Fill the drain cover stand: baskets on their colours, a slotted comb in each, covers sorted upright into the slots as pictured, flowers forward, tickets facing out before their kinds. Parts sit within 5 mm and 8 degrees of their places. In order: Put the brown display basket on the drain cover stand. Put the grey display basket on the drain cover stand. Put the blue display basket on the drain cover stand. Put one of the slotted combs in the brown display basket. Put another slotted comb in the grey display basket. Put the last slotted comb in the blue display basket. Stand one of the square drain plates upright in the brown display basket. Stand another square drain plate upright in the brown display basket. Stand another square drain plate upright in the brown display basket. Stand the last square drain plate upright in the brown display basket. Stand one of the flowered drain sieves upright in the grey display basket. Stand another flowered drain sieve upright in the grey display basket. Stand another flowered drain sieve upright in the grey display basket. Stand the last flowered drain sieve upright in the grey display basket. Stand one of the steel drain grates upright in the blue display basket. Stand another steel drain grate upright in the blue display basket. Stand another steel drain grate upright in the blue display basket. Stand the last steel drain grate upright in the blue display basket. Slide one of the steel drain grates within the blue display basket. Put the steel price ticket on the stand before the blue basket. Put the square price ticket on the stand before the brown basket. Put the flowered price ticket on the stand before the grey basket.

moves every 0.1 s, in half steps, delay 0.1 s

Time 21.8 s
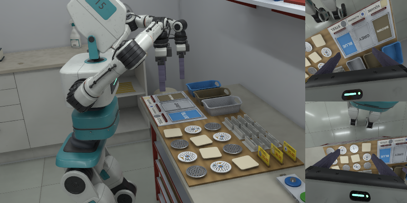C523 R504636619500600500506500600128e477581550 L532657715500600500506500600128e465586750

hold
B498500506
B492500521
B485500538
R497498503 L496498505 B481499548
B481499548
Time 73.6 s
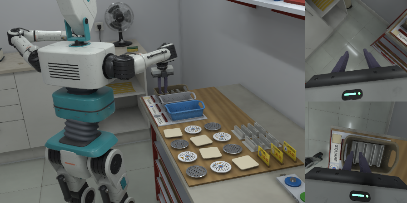C523 R506698763497599517598499522022e514614679 L393662779519591538590500456060e308594733

R554456420496500500500
R566470399
R569482392496500500500
R572492390494500500500
R572498390494500500500
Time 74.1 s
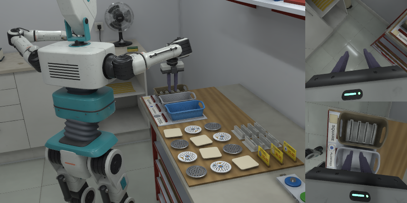C523 R523690738497599514598500522025e532606656 L393662779519591538590500456060e308594733

R572500390494500500500
R572500390
R572500390496500499500e522500403
R572500390494500498500e514502402
R571500392494500500500e507508409
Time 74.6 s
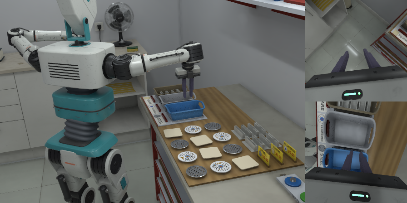C523 R543690708499599510598499522025e540606628 L393662779519591538590500456060e308594733

R571500392e501508413
R572500390494502500500
R570500390
R572500390494500498500
R571500392494500498500
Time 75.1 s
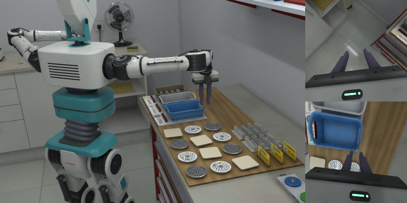C523 R563690679499600507598500521025e539610605 L393662779519591538590500456060e308594733

R571502392
R573504393496500499500
R571508392494500500500
R570514394494500500500
R568524395494500498500
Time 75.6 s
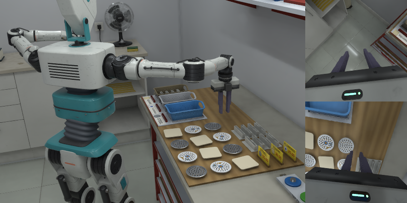C523 R583692650499600503598501521025e535614592 L393662779519591538590500456060e308594733

R562536404
R545544432496500499500
R528546461496500499500
R512532485
R504516495
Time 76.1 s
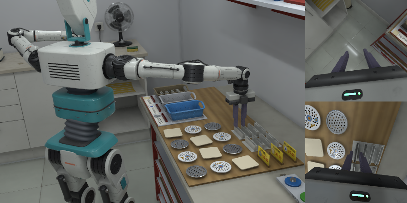C523 R594702634499600500598500521025e535615591 L393662779519591538590500456060e308594733

hold
hold
hold
R500510500
R500520500
R500530500
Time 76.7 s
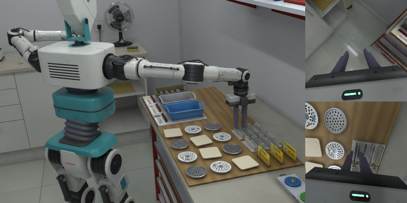C523 R594704634500600500598500521025e535615592 L393662779519591538590500456060e308594733

R499534502
R499526502
R500512500
hold
hold
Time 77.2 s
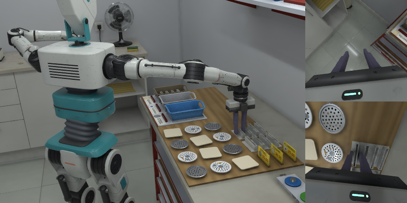C523 R594710634500600500598500521025e536615594 L393662779519591538590500456060e308594733

R500500500500500500474
hold
hold
hold
hold
hold
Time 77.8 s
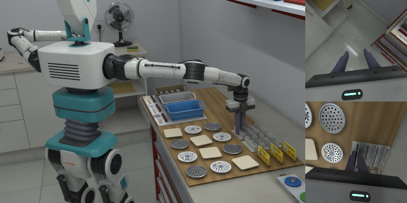C523 R594710634500600500598500521011e536615594 L393662779519591538590500456060e308594733

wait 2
R500486500
R497468501
R493442508
R483424521
R464426544
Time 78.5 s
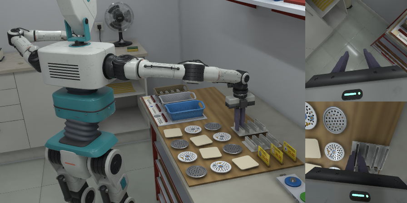C523 R593701635500600500598500521011e534615590 L393662779519591538590500456060e308594733

R445442567
R431466585
R426486594500500500500
R421496596
R421496596
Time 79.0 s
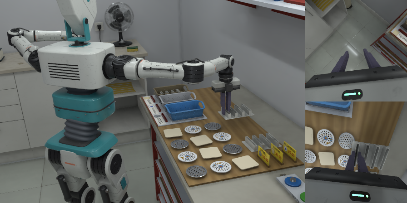C523 R576690655501600499598499521011e536614593 L393662779519591538590500456060e308594733

R421496596e518484549 Le498500499
R421496596
R422494597
R421498594
R423496595
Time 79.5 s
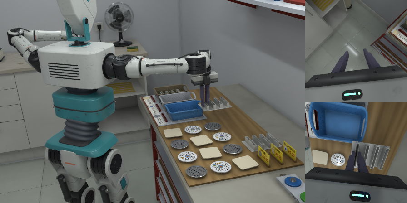C523 R553689681501600500598499521011e540610611 L393662779519591538590500456060e308594733

R423496595e506484590
R421494596e500482594
R422494597e494484594
R422496597e486486598
R423496595
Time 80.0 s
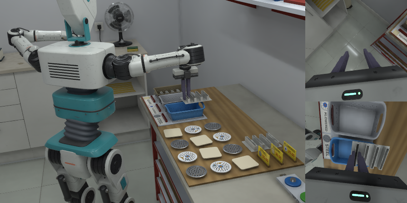C523 R532688707500600500598500521011e539605637 L393662779519591538590500456060e308594733

R424498593
R428504588
R444516569
R463522546
R483518521
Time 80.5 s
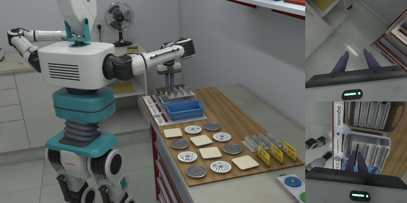C523 R513690729500600499598500521011e531607659 L393662779519591538590500456060e308594733

R496510505
hold
hold
hold
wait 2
R500514500
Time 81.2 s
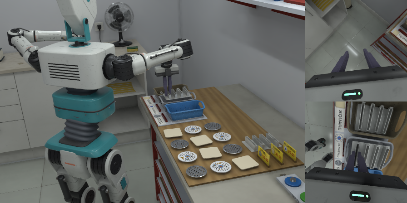C523 R512692730500600500598500521011e530607659 L393662779519591538590500456060e308594733

R500532500
R500550500
R500558500
R500554500
R500540500
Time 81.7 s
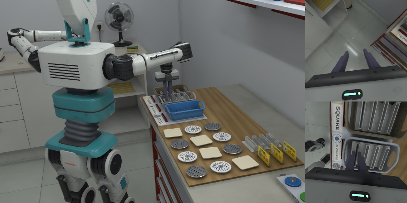C523 R512704730500600500598500521011e530613661 L393662779519591538590500456060e308594733

R500522500
R499510502500500500511
hold
hold
hold
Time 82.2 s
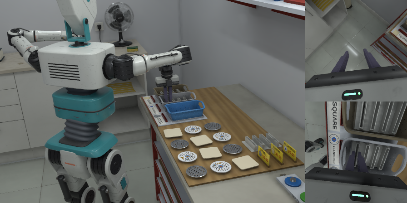C523 R512708730500600500598500521011e529615662 L393662779519591538590500456060e308594733

hold
R501500498
hold
hold
hold
R500486500
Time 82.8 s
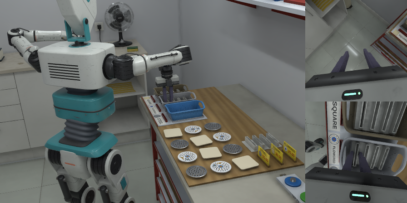C523 R512708730500600500598500521022e529615662 L393662779519591538590500456060e308594733

R500470500
R502450494e506470489 Le500498500
R510440485500500500503e511462476
R532446456
R549458429
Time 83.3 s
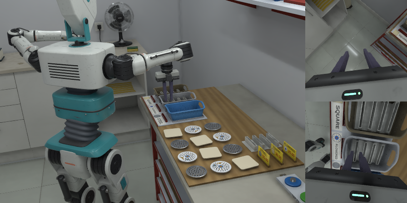C523 R513697728500600500598500521022e533608655 L393662779519591538590500456060e308595733

R563474408
R568486400
R570496396
R569500398
R569504398e505506397
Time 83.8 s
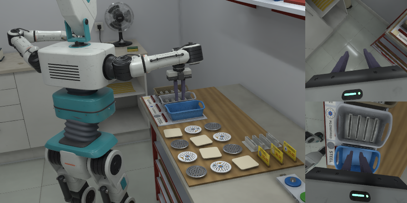C523 R532692702500600501598500521025e540608626 L393662779519591538590500456060e308595733

R569506398
R569506398
R570508396
R571506399
R571506399
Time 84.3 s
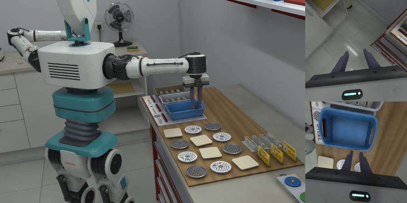C523 R551693675500600501598500521025e538612599 L393662779519591538590500456060e308594733

R571506399
R569508398
R570506396
R570506396
R569508398e477514465
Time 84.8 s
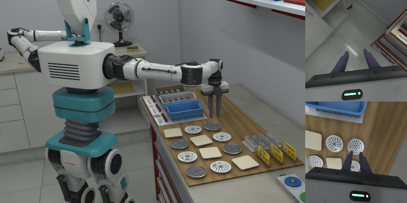C523 R571695647500600500598500521025e530616582 L393662779519591538590500456060e308594733

R570508400e482516474
R571508399
R569510398
R567514402
R565518407
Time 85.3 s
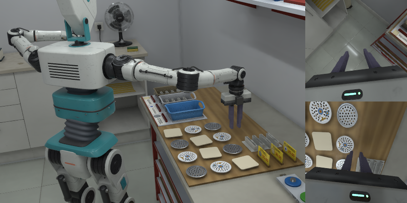C523 R590698619500600501598500521025e528618579 L393662779519591538590500456060e308594733

R551520427
R536522450
R520516476
R507510492
hold
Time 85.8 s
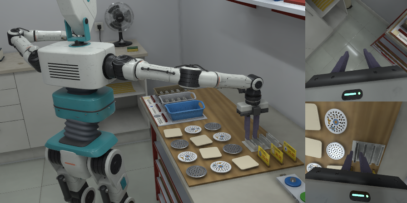C523 R600702605500600500598500521025e531617583 L393662779519591538590500456060e308594733

hold
hold
hold
R500508500
R498518499
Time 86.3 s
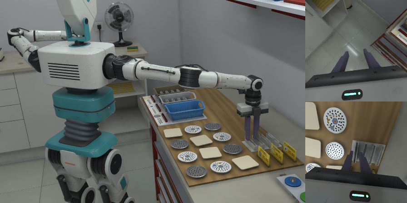C523 R600703605500600500598500521025e531617583 L393662779519591538590500456060e308594733

R500528500
R500532500
R500524500
R500512500
hold
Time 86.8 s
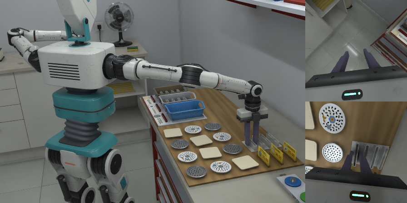C523 R600710605500600500598500521025e532616585 L393662779519591538590500456060e308594733

hold
R500500500500500500475
hold
hold
hold
hold
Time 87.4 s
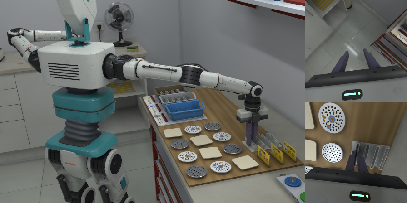C523 R600710605500600500598500521011e532616585 L393662779519591538590500456060e308594733

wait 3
R499490502
R493482506
R478480524
R461478545
R442476568
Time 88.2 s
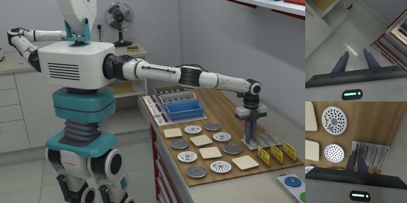C523 R597706608500600500598500521011e529617581 L393662779519591538590500456060e308594733

R427476586
R419476593
R416476596e494504493
R416476596e501506503
R416474596
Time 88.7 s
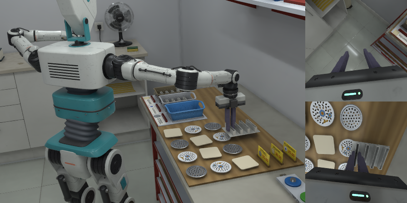C523 R576700631501600499598499521011e527617577 L393662779519591538590500456060e308594733

R416476596
R416476596
R416476596
R416476596
R418476597
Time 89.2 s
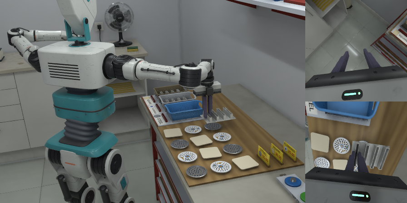C523 R553693657501600499598499521011e533615588 L393662779519591538590500456060e308594733

R417476595
R417474595
R419476595e525478593
R419486593e519476601
R427498586e512482599
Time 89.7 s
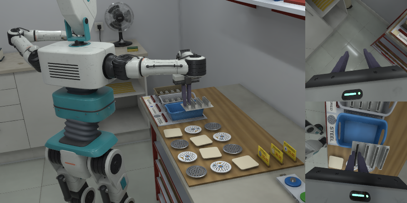C523 R530687683500600499598500521011e540610612 L393662779519591538590500456060e308593733

R447518561e505496570
R469532535e501500541
R487528517
R498512506
R500504500
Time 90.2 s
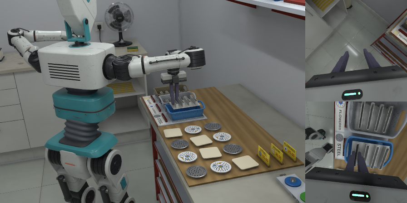C523 R519692695500600500598500521011e541609624 L393662779519591538590500456060e308594733

hold
hold
hold
R500514500
R500532500
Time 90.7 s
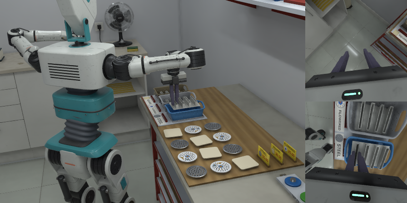C523 R519693694500600500598500521011e541610624 L393662779519591538590500456060e308594733

R500550500
R501558498
R501552498
R500538500
R500522500
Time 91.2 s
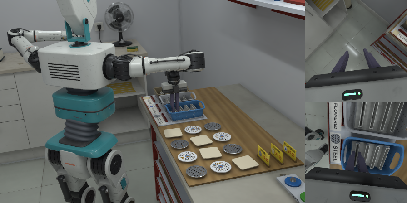C523 R519707694500600500598500521011e541614627 L393662779519591538590500456060e308594733

R500512500500500500511
hold
hold
hold
hold
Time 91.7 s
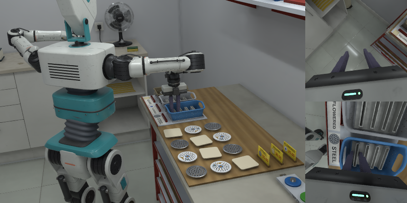C523 R519708694500600500598500521022e541615627 L393662779519591538590500456060e308594733

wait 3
R500486500
R500468500
R501444492494500498500
R503430480488502498500
R515440450482504497500
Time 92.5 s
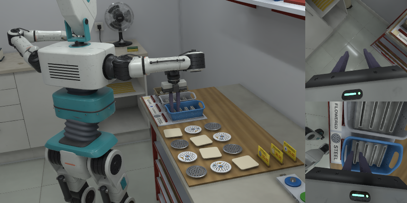C523 R520699693501600497598500521022e541611626 L393662779519591538590500456060e308594733

R527462418475504497540e499484468
R534488393471502498540e499492459
R537506379467502496540
R537514375467504496540
R537516375467504496540
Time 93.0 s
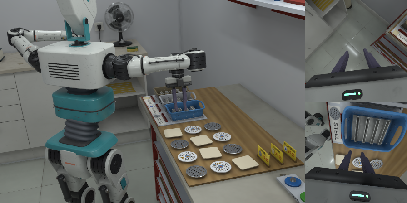C523 R528693668504596473598501518058e540611613 L393662779519591538590500456060e308594733

R539516376468504494536
R540514374468504494500
R537514375470504495500
R536514377469502497500
R538512378469502497500
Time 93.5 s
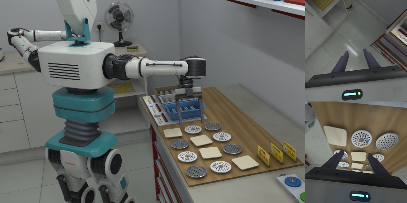C523 R539698634506585447599501514099e537615598 L393662779519591538590500456060e308594733

R538512378470504495500
R537512381470504495500
R534512389470502495500
R528512410476502495500
R520512437484502496500
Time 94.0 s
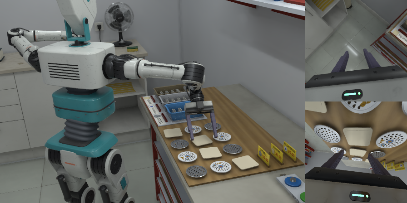C523 R549701602507566426599501511099e534616589 L393662779519591538590500456060e308594733

R511508466490500498500
R505506487
hold
hold
hold
